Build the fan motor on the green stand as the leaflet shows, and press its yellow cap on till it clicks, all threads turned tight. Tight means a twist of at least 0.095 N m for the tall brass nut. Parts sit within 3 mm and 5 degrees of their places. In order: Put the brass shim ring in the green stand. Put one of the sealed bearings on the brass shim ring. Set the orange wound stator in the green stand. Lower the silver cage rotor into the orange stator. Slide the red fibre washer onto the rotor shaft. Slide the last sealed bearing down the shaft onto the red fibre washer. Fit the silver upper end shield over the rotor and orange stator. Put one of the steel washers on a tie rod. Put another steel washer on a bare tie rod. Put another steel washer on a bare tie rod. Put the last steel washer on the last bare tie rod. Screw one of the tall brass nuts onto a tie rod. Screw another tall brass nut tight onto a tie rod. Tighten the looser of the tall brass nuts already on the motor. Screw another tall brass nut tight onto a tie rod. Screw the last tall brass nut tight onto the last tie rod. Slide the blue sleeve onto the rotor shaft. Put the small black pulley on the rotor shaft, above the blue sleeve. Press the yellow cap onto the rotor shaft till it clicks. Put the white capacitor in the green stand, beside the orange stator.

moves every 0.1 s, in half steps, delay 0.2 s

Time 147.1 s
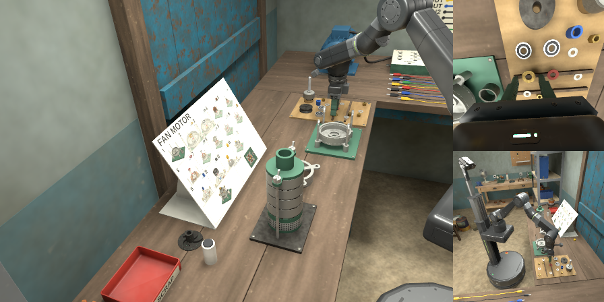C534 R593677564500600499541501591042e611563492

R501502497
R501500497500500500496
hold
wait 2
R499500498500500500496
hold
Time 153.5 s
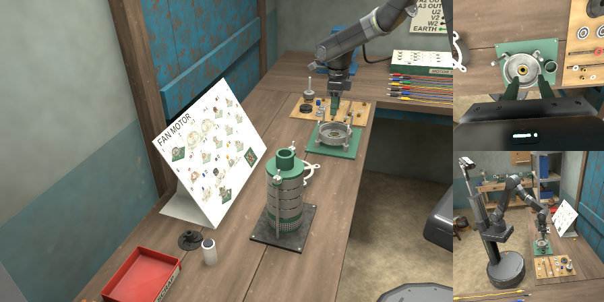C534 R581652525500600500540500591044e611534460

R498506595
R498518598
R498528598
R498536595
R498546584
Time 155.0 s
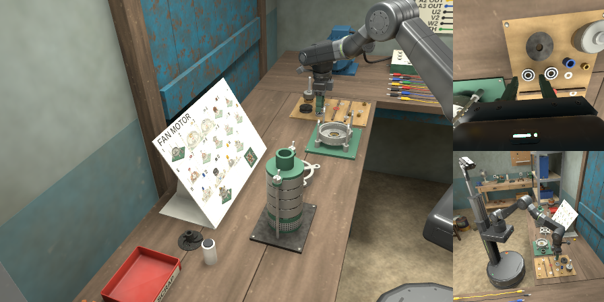C534 R579674569500600500541500591044e604570492

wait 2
R501496497
hold
R501498497
hold
R501502497
R501512497
R501524497
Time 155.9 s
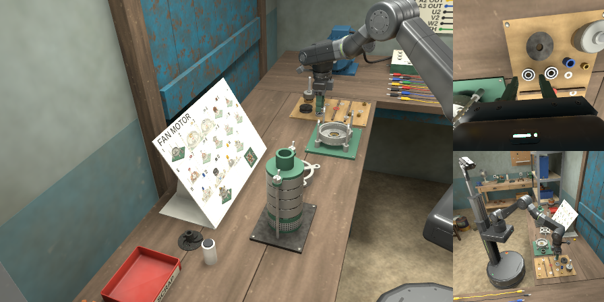C534 R579674569500600500541500591044e605569492

R501528497
R499524498
R499512498
hold
hold
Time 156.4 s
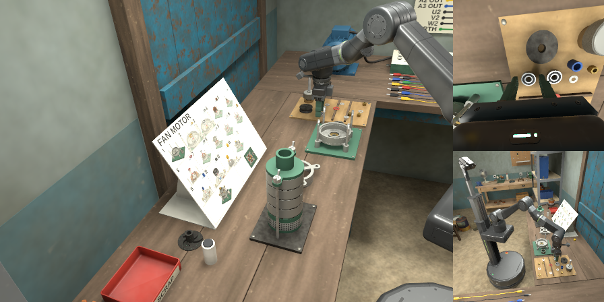C534 R579680569500600500541500591044e604572494

R502498499500500500460
R502498499500500500460
R501498497500500500460
hold
R501498497500500500468
hold
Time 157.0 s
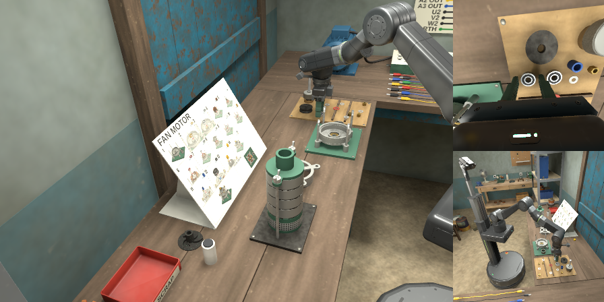C534 R579680569500600500541500591032e604573494

hold
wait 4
R501482497
R501462497
R499434491
R501416483
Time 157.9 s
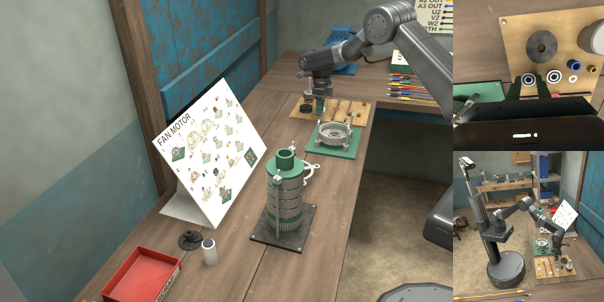C534 R579678569500600500541500591031e604572494

R502410466
R502418447
R503436425
R504450408
R504462396
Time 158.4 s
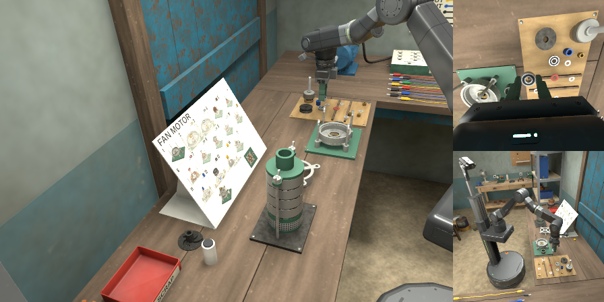C534 R580659562500600500541500591031e607557485

R503466392
R504472394
R504478401
R504496412
R504518427
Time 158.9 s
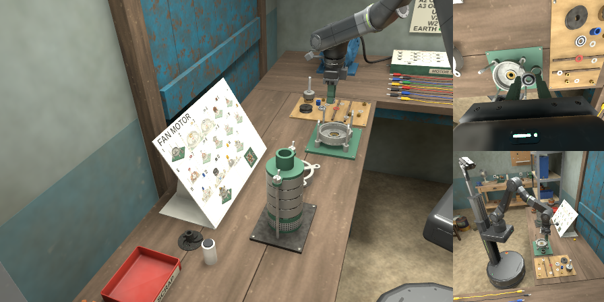C534 R581648533500600500541500591031e611538466

R502548447
R501568464
R501574478
R503566489
R502550496
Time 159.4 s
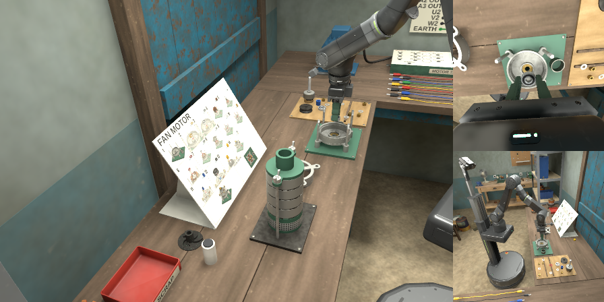C534 R581659518500600499541500591031e610534459

R502532499
R502514499
hold
hold
hold
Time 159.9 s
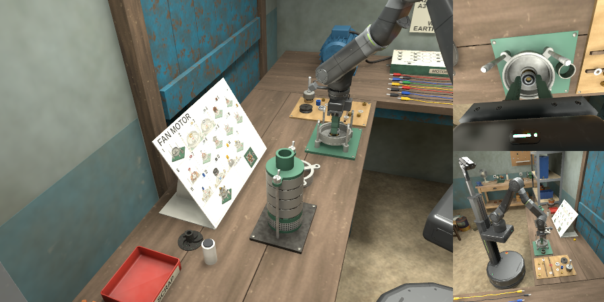C534 R581669518500600500541500591031e606539464

R499504498
R499510498
R499510498
R500508500
R502508499
R502508499
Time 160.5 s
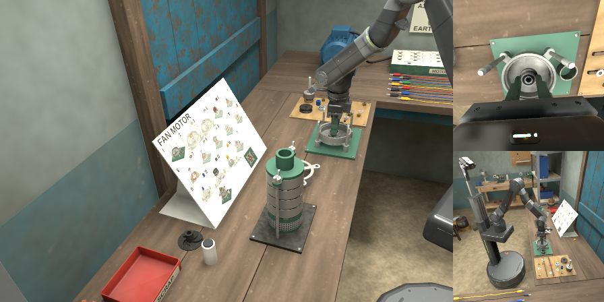C534 R581671518500600500541500591031e605540464

R501506497
hold
hold
R501500497500500500510
hold
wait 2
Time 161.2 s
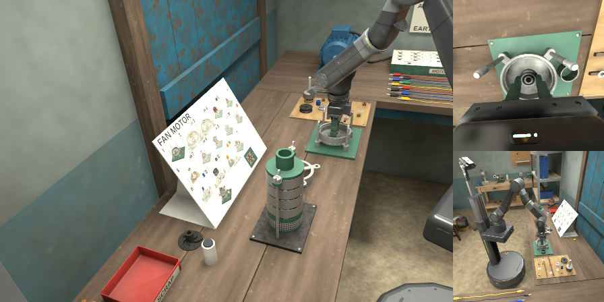C534 R581672518500600500541500591031e604541465

hold
hold
R502492499
R502476499
R499450498
R498424497
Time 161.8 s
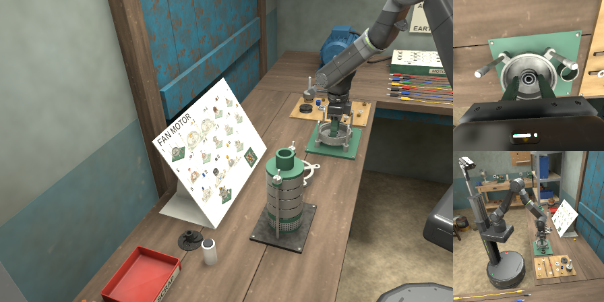C534 R581672518500600500541500591041e605541465

R495410489500500500540
R492408479500500500540
R487412468500500500540
R483418458500500500540
R477426448500500500540
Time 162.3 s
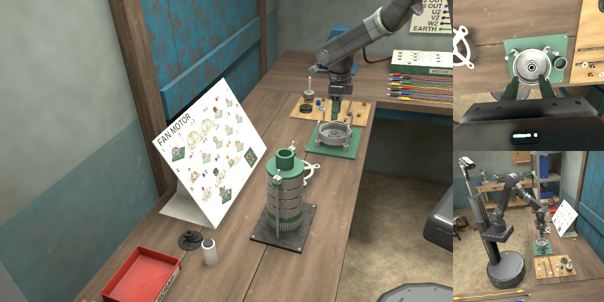C534 R579651515500600500541500591053e612531455

R474432439500500500529
R469438427
R464444419
R459452412
R458458406
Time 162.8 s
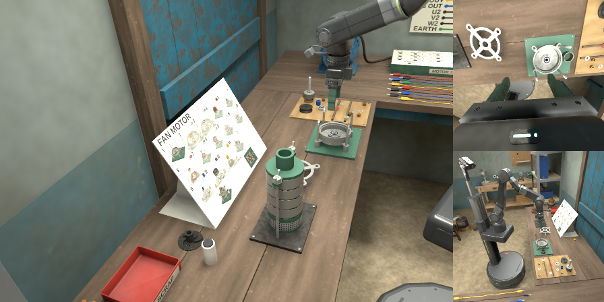C534 R572632499500600501541499591081e619522439

R457462402
R456468400
R455476398
R453482398
R453484398
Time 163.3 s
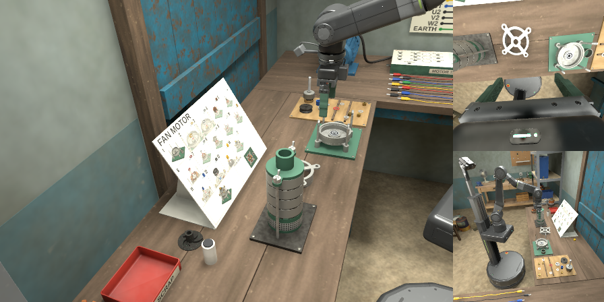C534 R560622473500600501541499591110e623518425

R453486398
R453490398
R453494398
R454496397
R453496398
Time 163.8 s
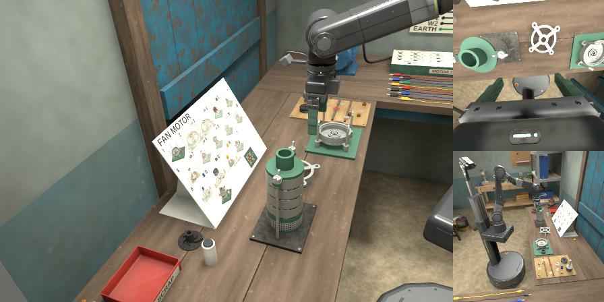C534 R547618445500600501541499591110e624517416

R453498398
R453502398
R453504398
R453506398
R454508397
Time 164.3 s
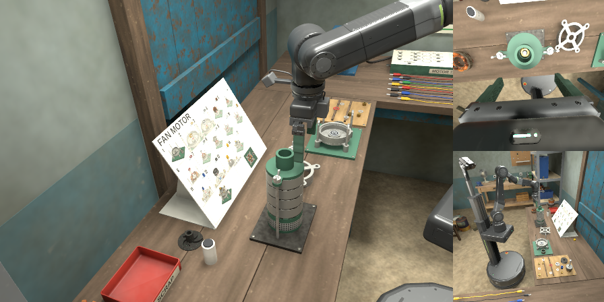C534 R534618417500600501541499591110e618518408

R454510397
R454512399
R455516401
R455520401
R455526401
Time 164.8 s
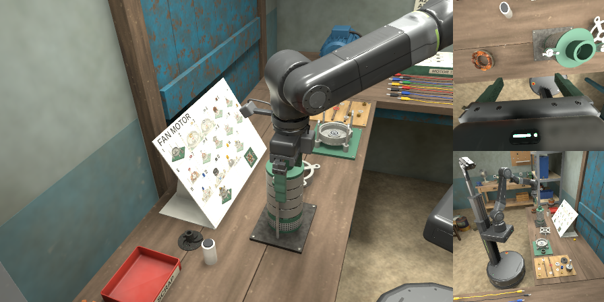C534 R521621390500600501541499591110e606524398

R456532403
R458536406
R461542411
R464550419
R467558429
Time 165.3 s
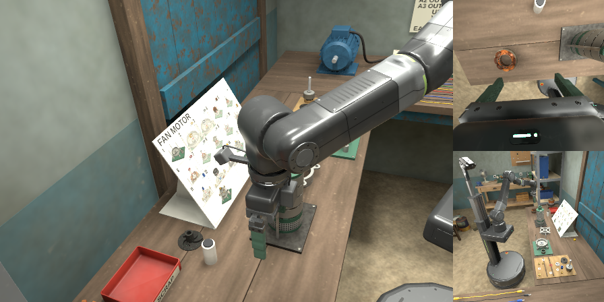C534 R509630363500600501541499591110e593534384

R472562437
R478568450
R483574461
R489576474
R493572485
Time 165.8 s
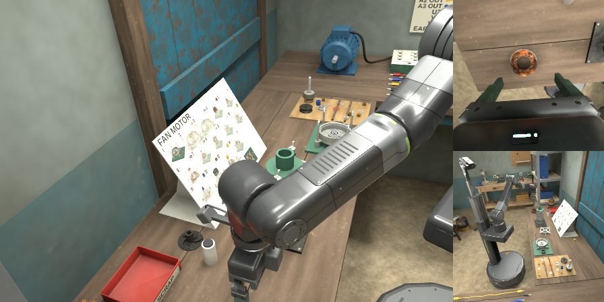C534 R501645347500600501541499591110e582548372

R497558492
R501542497
R502524499
hold
hold
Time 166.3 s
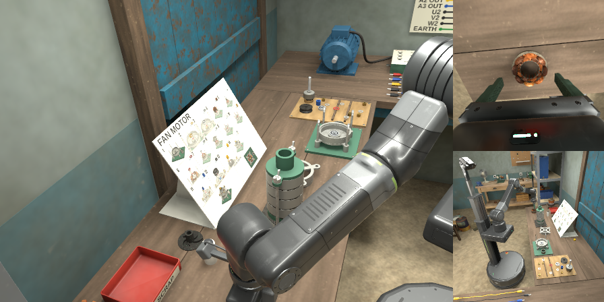C534 R499662342500600500541500591110e576557367

hold
hold
hold
R503498505
hold
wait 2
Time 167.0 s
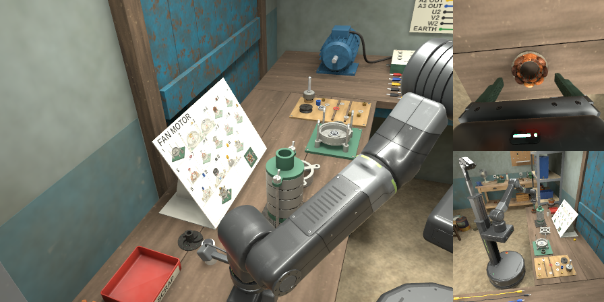C534 R499663342500600500541500591110e576557367

R499518503
R499536506
R501550506
R502552503
R501546502
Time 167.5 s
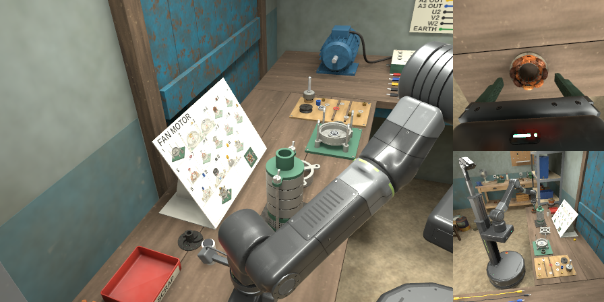C534 R499667343500600500541500591110e574559366

R500530500
hold
R503502501
R503498501498500501460
R501498502500500500460
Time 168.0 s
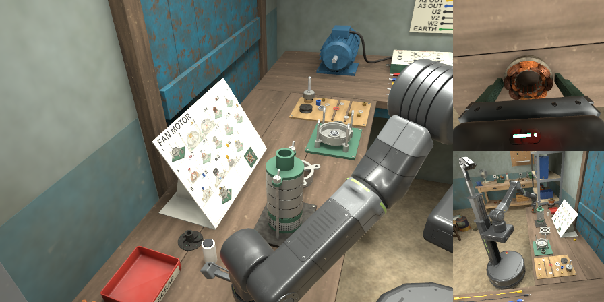C534 R499677344500600500541500591110e571564365

R501498502500500500460
R501498502500500500460
R503498501500500500490
R503498501500500500490
R503498501500500500490
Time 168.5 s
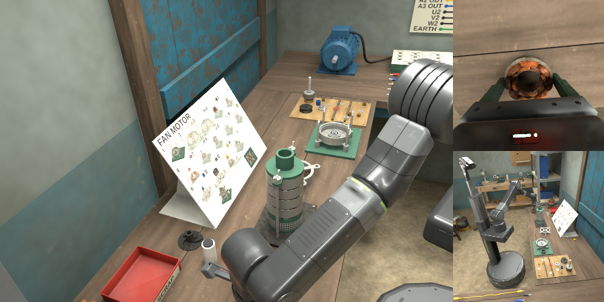C534 R499677344500600500541500591100e571564365

hold
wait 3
R500484500
R501464502
R502432503
R504410507
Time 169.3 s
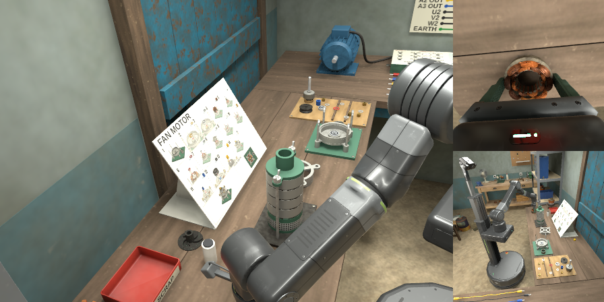C534 R499677344501600500541499591100e571564365

R511396514
R517398523500498500500
R523406533
R526414542
R533416553500498500500
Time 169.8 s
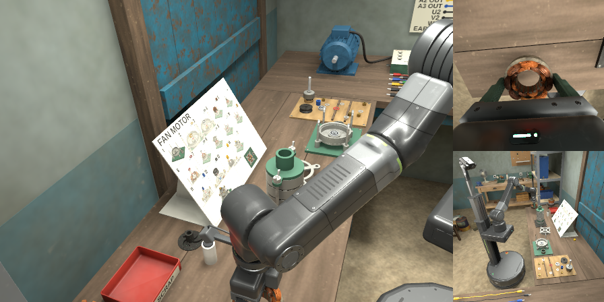C534 R501656346500600500540500592100e579552370

R540418560
R545424568500498500500
R548428574500496500500
R551434579500496500500
R553438580500496500500
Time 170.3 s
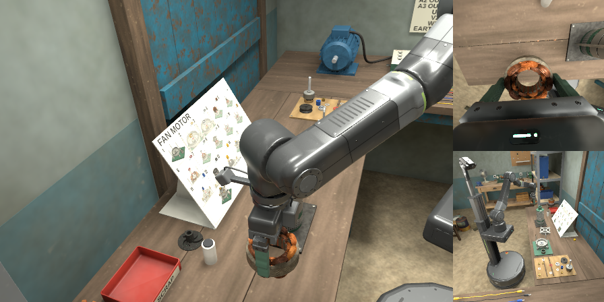C534 R511635363500600500538500592100e591536381

R555444584500496500500
R556448585500496500500
R557452587500494500500
R557454587500494500500
R557458587500494500500
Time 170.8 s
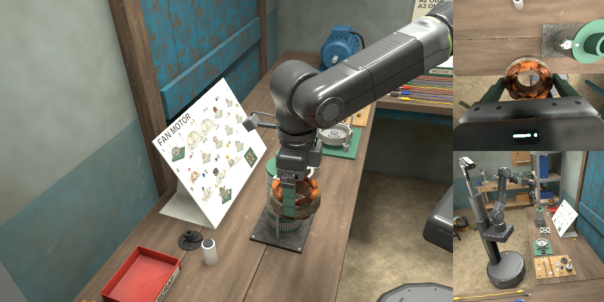C534 R525621385500600500534500594100e607524394

R558460589
R559466591501496502500
R559472591503494501500
R557480587502494499500
R554488582500496500500
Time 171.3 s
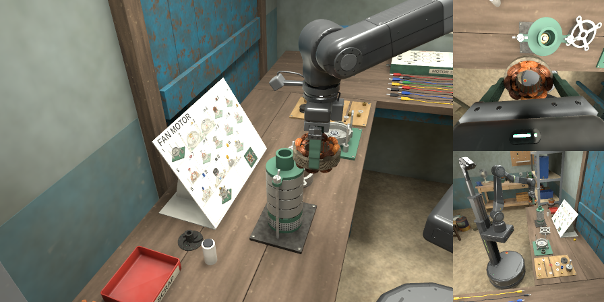C534 R540613409500600500529500596100e624517405

R550498577500496500500
R547508572
R540520564500498500500
R536528558500498500500
R531538549
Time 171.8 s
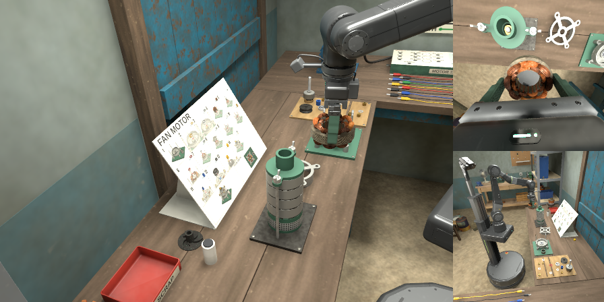C534 R554614429500600500526500597100e634514410

R528548541502498499500
R522560531
R518568524
R512566516
R508558509
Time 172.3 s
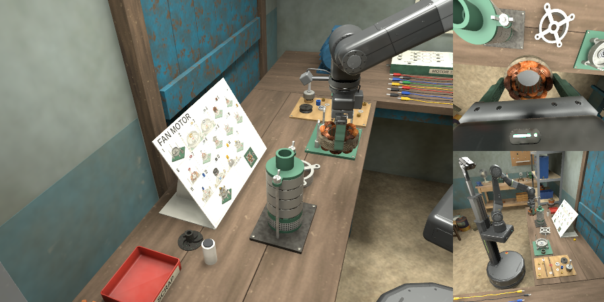C534 R561628441500600500524500597100e632515413

R504542502
R503524501
R503506501
hold
hold
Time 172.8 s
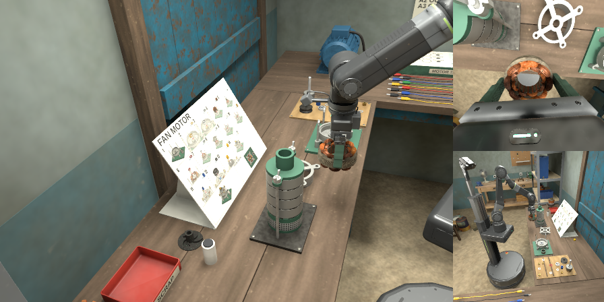C534 R562642443500600500524500597100e621517415

hold
hold
hold
R503492498
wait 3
B501498500
B505491500
B511481500
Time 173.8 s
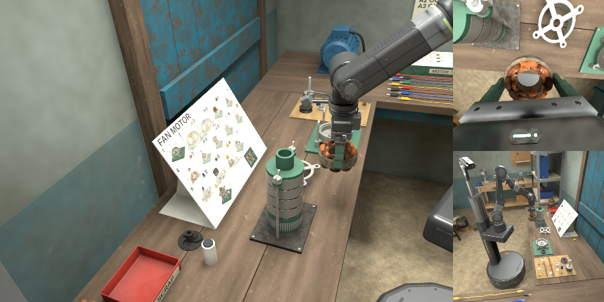C534 R562642442500600500524500597100e621517415

B518471500
B523462500
B527455500
B530449500
B532445500
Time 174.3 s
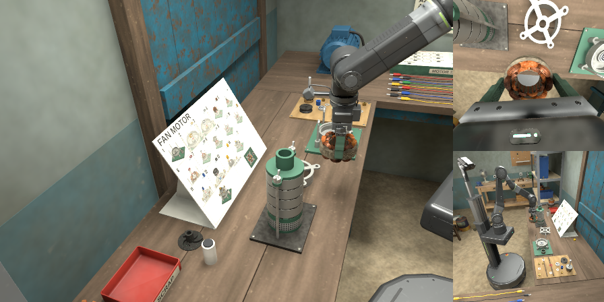C534 R565642455500600500524500597100e625517428

B534443500
B534443500
B533445500
B531448500
B528453500
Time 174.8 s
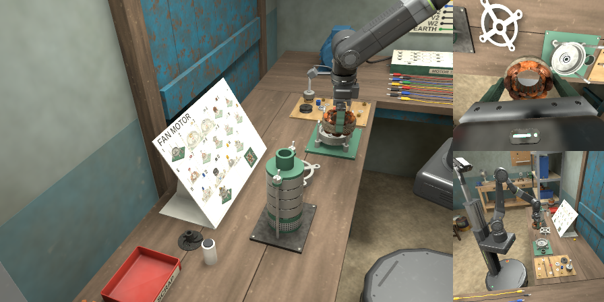C534 R574642488500600500524500597100e634517461

B524460500
B519468500
B514477500
B508486500
hold
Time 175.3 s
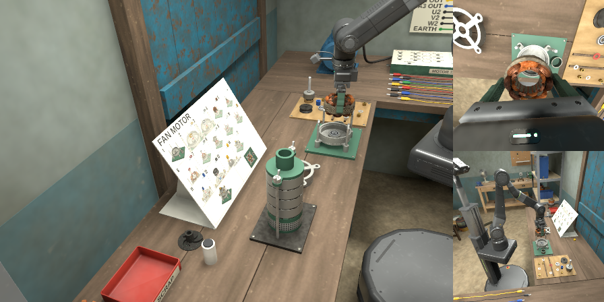C534 R581642514500600500524500597100e641517488

hold
hold
hold
hold
hold
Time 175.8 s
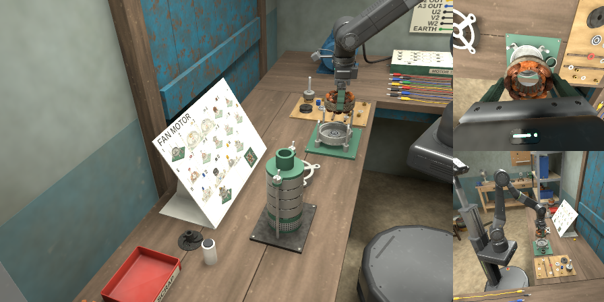C534 R583642518500600500524500597100e642517491

hold
R498504497
R494518494
R494538494
R496552498
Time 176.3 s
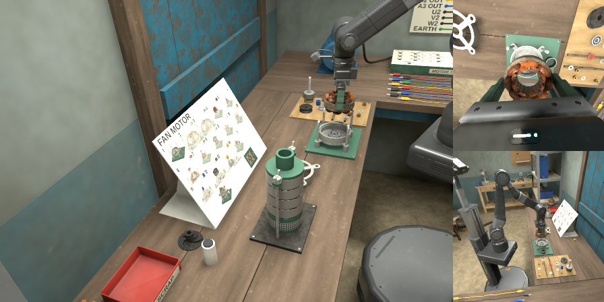C534 R583643519500600500524500597100e641518492

R499552498
R502544499
R504530500
R504516500
R503502501
